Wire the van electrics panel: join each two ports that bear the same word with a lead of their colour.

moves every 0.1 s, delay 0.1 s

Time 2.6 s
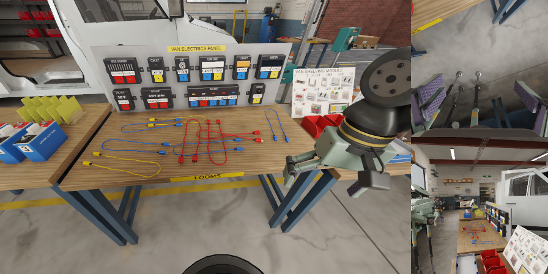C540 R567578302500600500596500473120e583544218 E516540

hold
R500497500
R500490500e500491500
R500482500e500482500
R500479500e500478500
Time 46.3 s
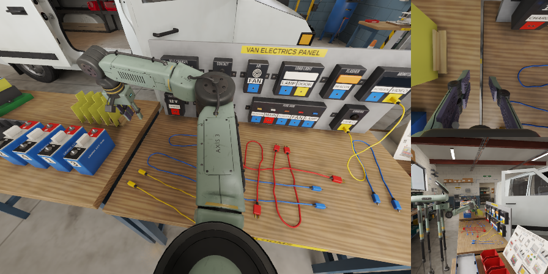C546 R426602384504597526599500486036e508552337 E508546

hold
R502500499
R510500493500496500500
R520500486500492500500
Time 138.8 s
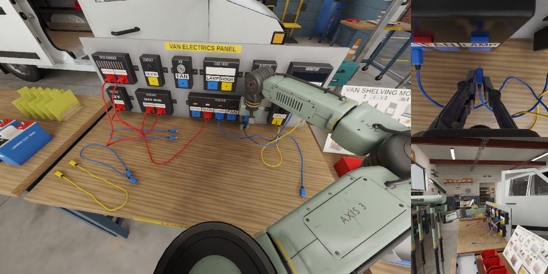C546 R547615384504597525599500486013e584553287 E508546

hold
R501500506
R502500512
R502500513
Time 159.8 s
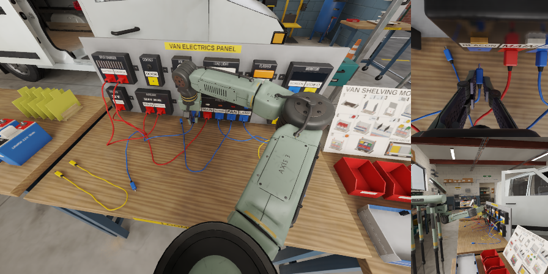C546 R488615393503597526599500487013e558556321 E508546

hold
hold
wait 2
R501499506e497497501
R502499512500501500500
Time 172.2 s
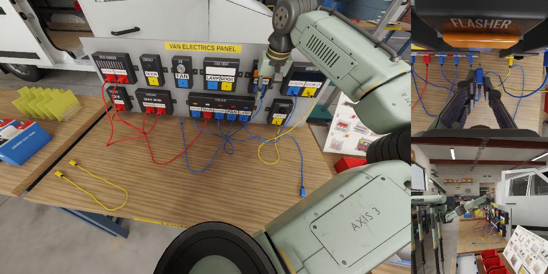C546 R556575383503597525599500488013e581545286 E508546

hold
R501500506500501500500
R501500512
R501500513
R502500511501501500500
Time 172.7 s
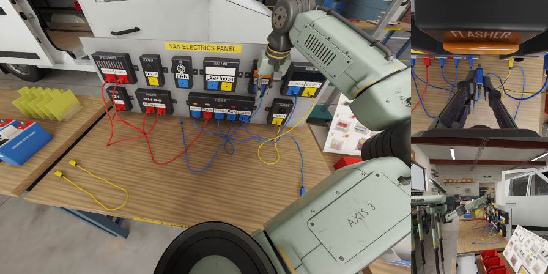C546 R556575385503597525599500487013e580545288 E508546

R502500508
R501500507
R501500507
R501500506501500500500
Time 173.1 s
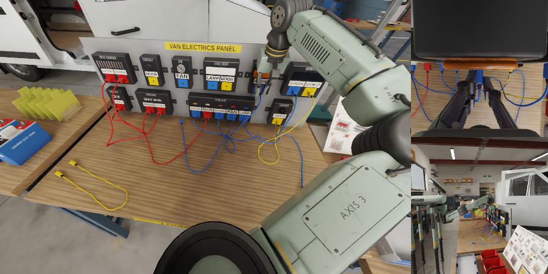C546 R557575389503597526599500486013e579545291 E508546

R501500507
R501500508502500499500
R501500510
R501501511503500500500
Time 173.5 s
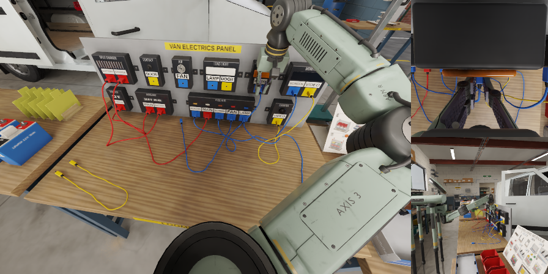C546 R557575391504597525599500486013e578546293 E508546

hold
R501501508
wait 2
R500500504502499499500
R500500500501499500511e501497496
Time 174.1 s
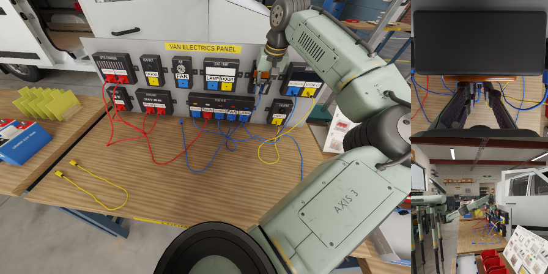C546 R557575392503597525599500486013e577546295 E508546

hold
R500500500
hold
R500498499500500500512
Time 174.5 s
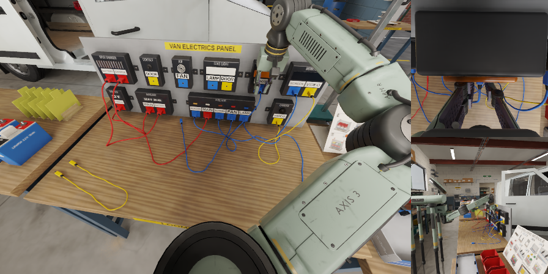C546 R557574392503597526599500487024e577545293 E508546

R499488495
R498478488501499500500
R498475474502493500500
R499480463502486500500e514496469
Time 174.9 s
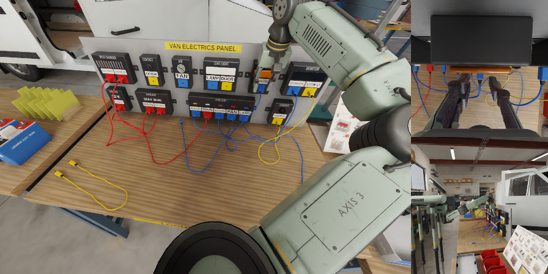C546 R557569389503596527599500487036e578543291 E508546

R506493458500478500500e519507463
R513505456498470500500e521519466
R517514458498465500500e520526471
R519517462498463500500e518530474
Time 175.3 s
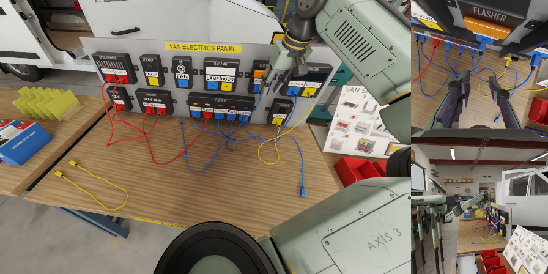C546 R559565372495596527598500518036e585546277 E508546

R519519466499463499500e513521474
R518519468499462500500e508508471
R518518469499462500500e505504475
R518517470499462500500e503502478
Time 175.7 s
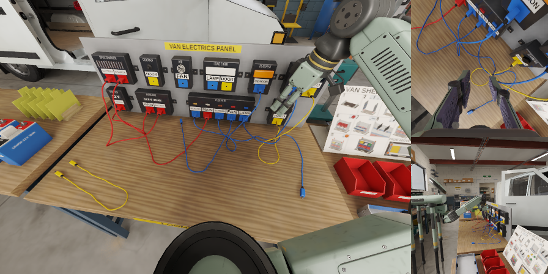C546 R567573356482596520574499568036e591555264 E508546

R517518472499462500500e501497480
R517517472499462500500e499492481
R516516472500463500500e499495484
R516517471500462500500e499497486
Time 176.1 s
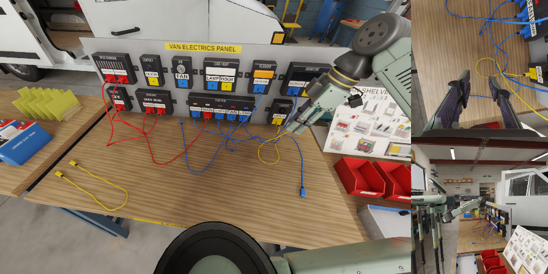C546 R575581344474596507525500597036e592554255 E508546

R516517472500462499500e497491485
R516517471500461499500e498493486
R516518469500462500500e498495485
R517522470500463500500e497495482
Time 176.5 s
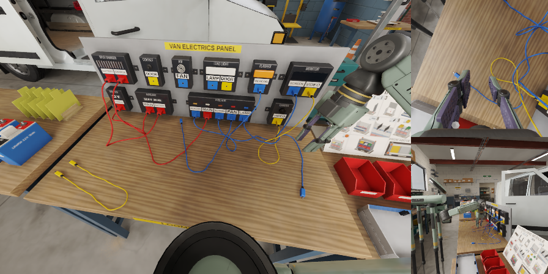C546 R581587332475597494475500597036e591552248 E508546

R516526471500464499500e498499482
R514531473500465500500e501508484
R510536480500469500500e501508488
R506538488500475500500e501507493
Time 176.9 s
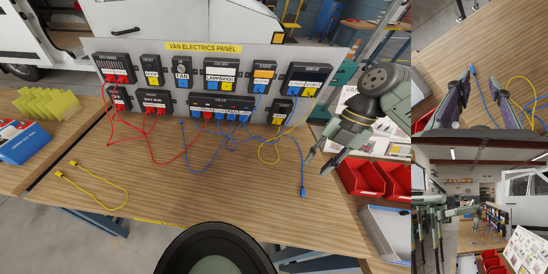C546 R588598319482597482427500569036e591552241 E508546

R502532494500484500500e502508497
R500525499500491500500
R500513500
hold
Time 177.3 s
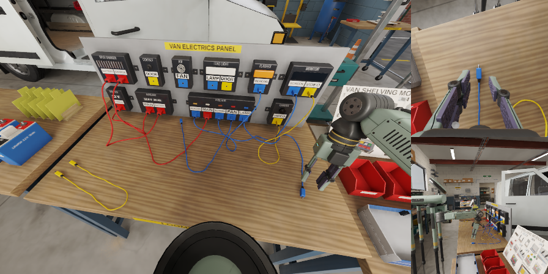C546 R590614314489597476409499541036e592556239 E508546

R500500500
hold
R500501501500500500491
R500508500
R501515500
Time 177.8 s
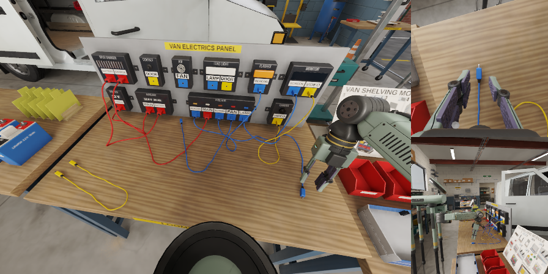C546 R590615315489597476409500541036e592557239 E508546

R501520500
R501520500e502508500
R500518500
R500514500
